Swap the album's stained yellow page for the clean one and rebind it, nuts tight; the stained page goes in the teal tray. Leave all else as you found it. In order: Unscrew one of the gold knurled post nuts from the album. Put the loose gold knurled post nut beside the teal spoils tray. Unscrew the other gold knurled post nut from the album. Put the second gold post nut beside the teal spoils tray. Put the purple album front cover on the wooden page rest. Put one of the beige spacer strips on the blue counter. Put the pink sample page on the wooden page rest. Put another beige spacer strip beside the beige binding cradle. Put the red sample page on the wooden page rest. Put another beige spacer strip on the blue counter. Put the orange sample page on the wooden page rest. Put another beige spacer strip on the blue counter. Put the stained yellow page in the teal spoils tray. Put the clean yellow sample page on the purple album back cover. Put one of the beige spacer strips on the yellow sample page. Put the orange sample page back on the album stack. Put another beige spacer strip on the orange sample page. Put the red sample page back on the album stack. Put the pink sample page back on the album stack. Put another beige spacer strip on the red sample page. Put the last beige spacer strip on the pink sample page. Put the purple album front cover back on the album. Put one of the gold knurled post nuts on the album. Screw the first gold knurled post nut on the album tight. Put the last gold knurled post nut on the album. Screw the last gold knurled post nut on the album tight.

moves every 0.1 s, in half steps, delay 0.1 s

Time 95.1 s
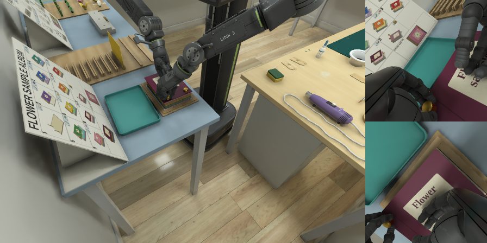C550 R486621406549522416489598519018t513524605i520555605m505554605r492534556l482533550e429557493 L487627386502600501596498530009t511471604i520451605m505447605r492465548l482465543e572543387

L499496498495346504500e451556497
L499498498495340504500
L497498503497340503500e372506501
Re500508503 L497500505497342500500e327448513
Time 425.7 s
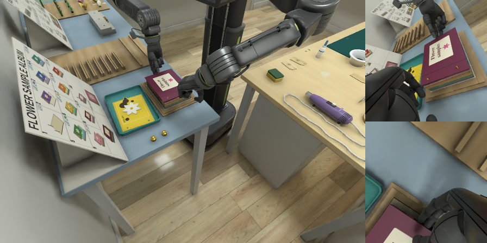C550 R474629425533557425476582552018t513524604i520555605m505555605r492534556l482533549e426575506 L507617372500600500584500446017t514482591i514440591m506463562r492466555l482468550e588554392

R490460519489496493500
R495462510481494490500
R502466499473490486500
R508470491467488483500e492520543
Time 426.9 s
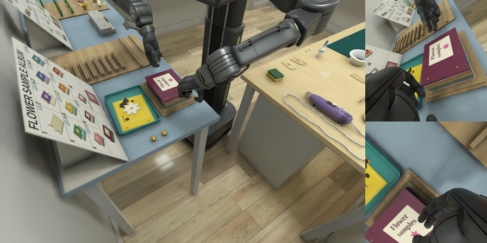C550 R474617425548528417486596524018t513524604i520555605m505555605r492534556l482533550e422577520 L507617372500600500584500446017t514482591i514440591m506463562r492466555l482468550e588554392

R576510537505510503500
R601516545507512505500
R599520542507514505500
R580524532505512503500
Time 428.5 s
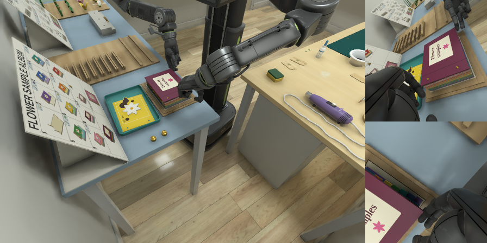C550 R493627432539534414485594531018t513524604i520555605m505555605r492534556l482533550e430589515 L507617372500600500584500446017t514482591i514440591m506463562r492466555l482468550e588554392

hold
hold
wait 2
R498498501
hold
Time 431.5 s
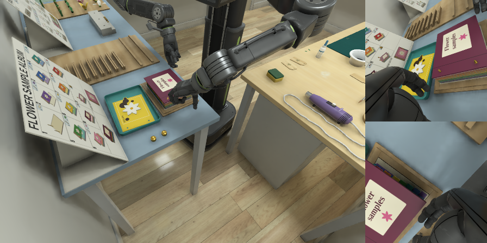C550 R492621430541530414487595527018t513524604i520555605m505555605r492534556l482533550e428587515 L502619367500600501594500465056t513496606i520427606m505427605r492466555l482468550e586555391

R480474433489492496500 L463514471498452501500t500494499i500511500m500512500
R477484420492492497500 L461514470498452501500t500491500i500505500m500505500
R474492414492492497500 L461514470498452501500t500489500i500506500m500505500e469496492
R474498417493494495500 L461514470498452501500t500489500m500503500
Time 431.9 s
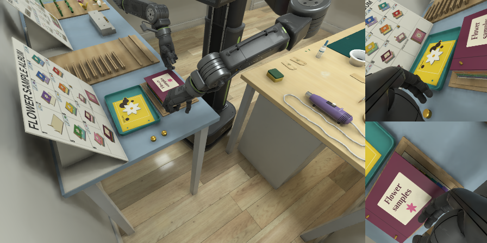C550 R489617419546525415488597522018t513524604i520555605m505555605r492534556l482533550e428583511 L496622362500600500600500491038t513489605i520438606m505438605r492466555l482468550e583556390

R479506432493494498500 L460512471498452501500t500498499i500505499m500504499r500500499
R484510448 L461512473498452501500t500499500i500501500m500501500r500500501
R490516469497498500500 L462514474498454501500t500499500r500500501
R494520484 L466516476498458501500t500493499i500502499m500502499r500500499l500499499
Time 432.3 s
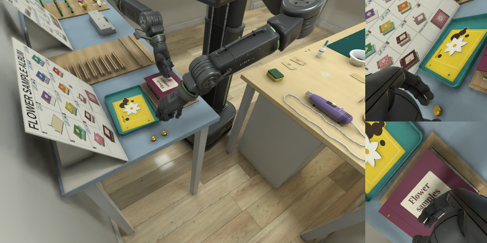C550 R487618408549521416489598518018t513524604i520555605m505555605r492534556l482533550e431581505 L490624357500600500598500517029t513483604i520442605m505442605r492466556l482468550e578555389

R499522496 L472520479498466501500t500498500i500499500m501500500r500500499l500499500
R500520500 L479522484497474500500t500499500i500499500m500499500
L488526492499482498500m500499501r500500501
L493526498
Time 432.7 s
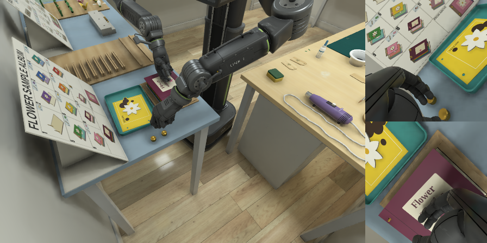C550 R486621406549521416489598518016t513524604i520555605m505552605r492534556l482533550e432583504 L486628353500600500593500536026t513480604i520442605m505441605r492466555l482467550e571556388

L497526500
Rm500504501 L500522500
Rm500505501
Rm500506501
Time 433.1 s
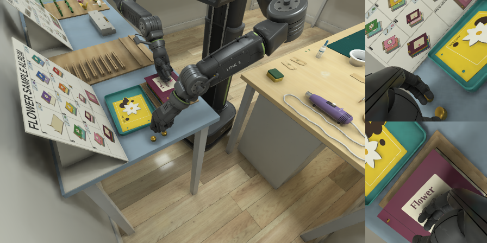C550 R486621406549521416489598518016t513524604i520555605m505551605r492534556l482533550e432583503 L485632353500600500592500538026t513480604i520442605m505442606r492466556l482467550e570558388

Rm500507501 L498500501
hold
Rm500508501
hold
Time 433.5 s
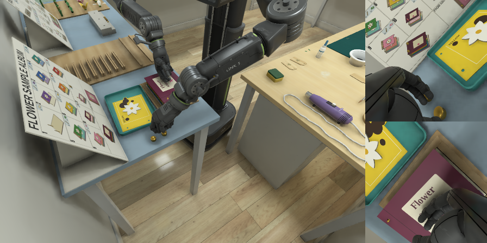C550 R486621406549521416489598518016t513524604i520555605m505552605r492534556l482533550e432583503 L485633353500600500592500538026t513480604i520442605m505442606r492466556l482467550e569558388

Rm501508501
hold
Rm501509501
hold
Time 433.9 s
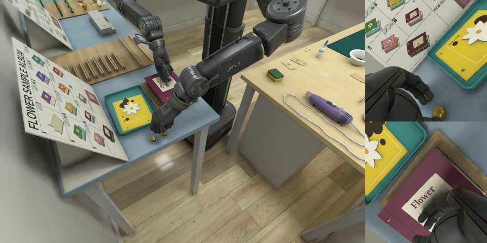C550 R486621406549521416489598518017t513524604i520555605m505553605r492534556l482533550e432583503 L485632353500600500592500538026t513480604i520442605m505442606r492466556l482467550e569558388

hold
Rm500509502
Rm500510502
hold
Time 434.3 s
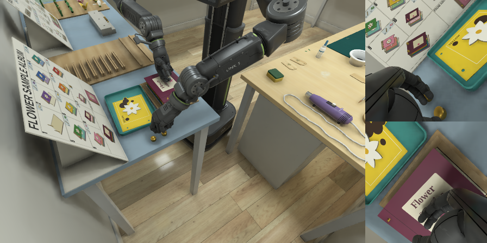C550 R486621406549521416489598518017t513524604i520555605m505554605r492534556l482533550e432583503 L485632353500600500592500538026t513480604i520442605m505442606r492466556l482467550e569558388

hold
hold
hold
hold
hold
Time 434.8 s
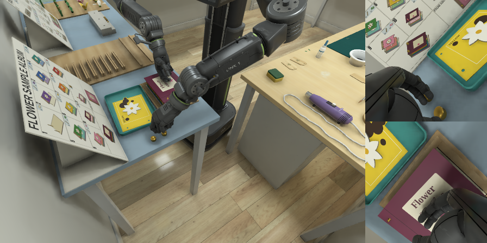C550 R486621406549522416489598518018t513524604i520555605m505554605r492534556l482533550e432583503 L485632353500600500592500538026t513480604i520442605m505442606r492466556l482467550e569558388

hold
hold
hold
hold
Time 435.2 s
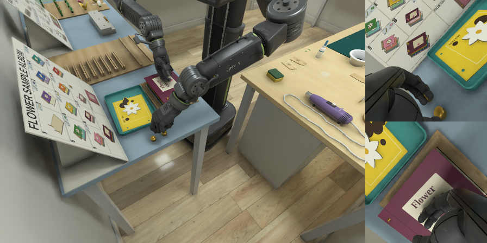C550 R486621406549522416489598519018t513524604i520555605m505554606r492534556l482533550e432583503 L485632353500600500592500538026t513480604i520442605m505442606r492466556l482467550e569558388

Rm500509500
hold
hold
hold
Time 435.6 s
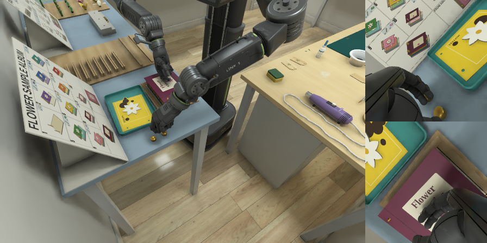C550 R486620406549522416489598519017t513524604i520555605m505554605r492534556l482533550e432582503 L485632353500600500592500538026t513480604i520442605m505442606r492466556l482467550e569558388

hold
Rm501509502
hold
hold
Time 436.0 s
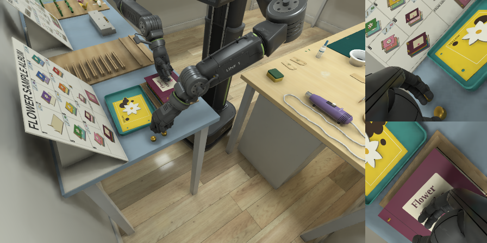C550 R486620406549522416489598519018t513524604i520555605m505554605r492534556l482533550e432582503 L485632353500600500592500538026t513480604i520442605m505442606r492466556l482467550e569558388

hold
Rm500508501
hold
hold
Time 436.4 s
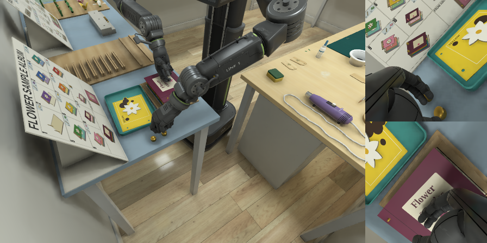C550 R486620406549522416489598519018t513524604i520555605m506555606r492534556l482533550e432582503 L485632353500600500592500538026t513480604i520442605m505442606r492466556l482467550e569558388

hold
hold
Rm500507500
hold
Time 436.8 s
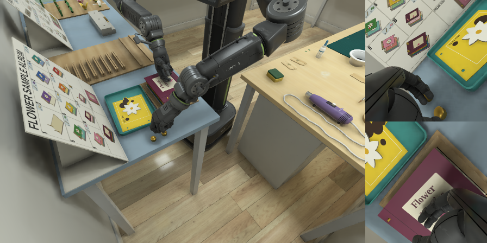C550 R486620406549522416489598519018t513524604i520555605m505555606r492534556l482533550e432582503 L485632353500600500592500538026t513480604i520442605m505442606r492466556l482467550e569558388

hold
hold
hold
hold
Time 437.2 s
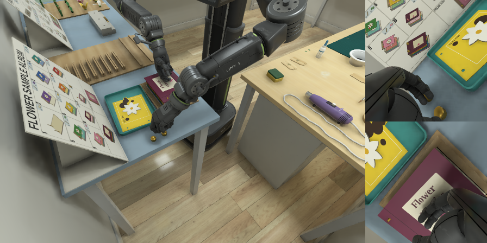C550 R486620406549522416489598519017t513524604i520555605m505554605r492534556l482533550e432582503 L485632353500600500592500538026t513480604i520442605m505442606r492466556l482467550e569558388

hold
hold
Rm500508502
hold
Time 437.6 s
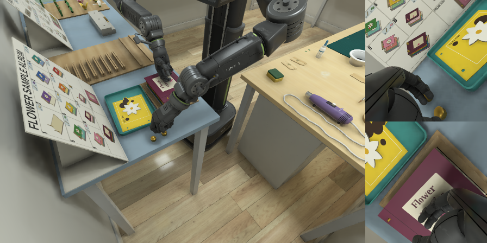C550 R486620406549522416489598519017t513524604i520555605m505554605r492534556l482533550e432582503 L485632353500600500592500538026t513480604i520442605m505442606r492466556l482467550e569558388

hold
hold
hold
hold
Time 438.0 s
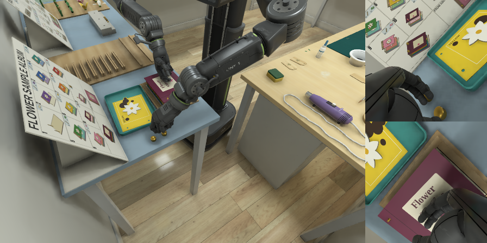C550 R486621406549522416489598519018t513524604i520555605m505555606r492534556l482533550e432582503 L485632353500600500592500538026t513480604i520442605m505442606r492466556l482467550e569558388

hold
Rm501507500
hold
hold
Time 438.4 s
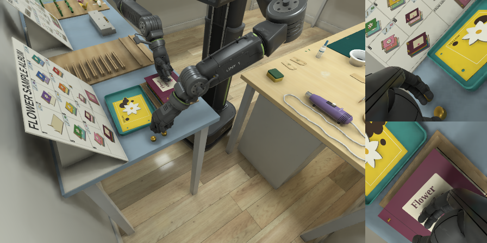C550 R486621406549522416489598519018t513524604i520555605m505555606r492534556l482533550e432583503 L485632353500600500592500538026t513480604i520442605m505442606r492466556l482467550e569558388

hold
hold
hold
Rm500509501
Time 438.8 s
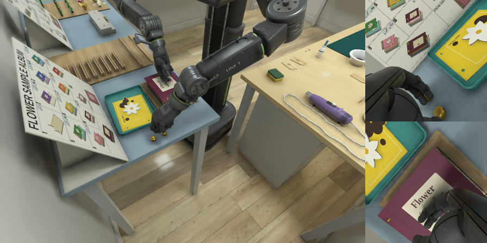C550 R486621406549522416489598519017t513524604i520555605m506554605r492534556l482533550e432583503 L485632353500600500592500538026t513480604i520442605m505442606r492466556l482467550e569558388

hold
hold
hold
hold
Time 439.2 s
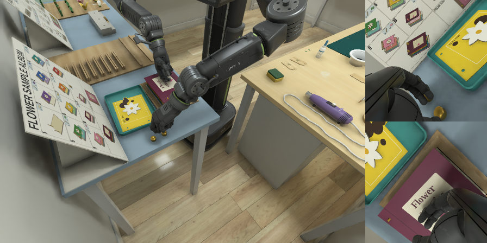C550 R486620406549522416489598519017t513524604i520555605m505554605r492534556l482533550e432582503 L485632353500600500592500538026t513480604i520442605m505442606r492466556l482467550e569558388

hold
hold
hold
hold
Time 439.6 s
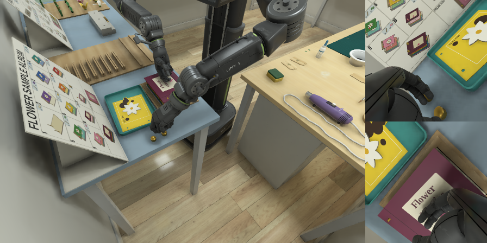C550 R486620406549522416489598519018t513524604i520555605m505554605r492534556l482533550e432582503 L485632353500600500592500538026t513480604i520442605m505442606r492466556l482467550e569558388

hold
Rm500509502
hold
hold
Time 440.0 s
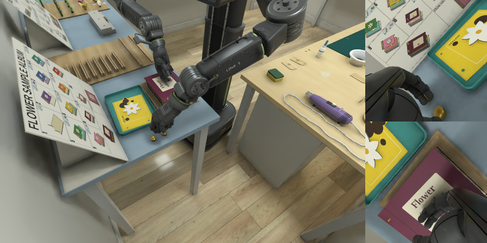C550 R486620406549522416489598519018t513524604i520555605m505555606r492534556l482533550e432582503 L485632353500600500592500538026t513480604i520442605m505442606r492466556l482467550e569558388

hold
hold
Rm500507500
hold
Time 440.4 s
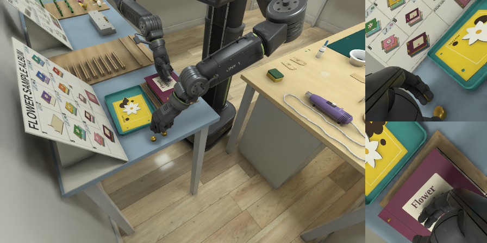C550 R486621406549522416489598519018t513524604i520555605m505556606r492534556l482533550e432582503 L485632353500600500592500538026t513480604i520442605m505442606r492466556l482467550e569558388

hold
hold
hold
hold
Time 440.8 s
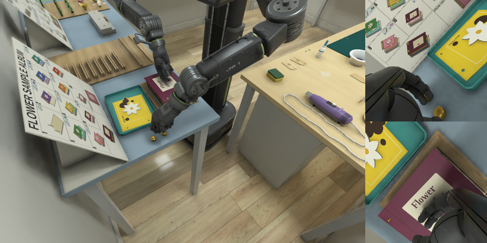C550 R486620406549522416489598519018t513524604i520555605m505555605r492534556l482533550e432582503 L485632353500600500592500538026t513480604i520442605m505442606r492466556l482467550e569558388

Rm501508501
hold
hold
hold
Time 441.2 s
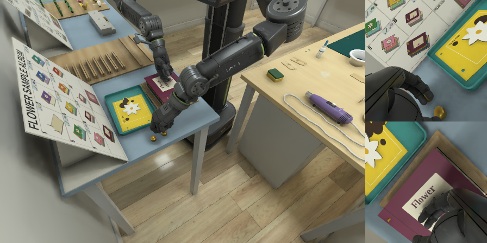C550 R486621406549522416489598519018t513524604i520555605m505555605r492534556l482533550e432582503 L485632353500600500592500538026t513480604i520442605m505442606r492466556l482467550e569558388

hold
hold
hold
hold
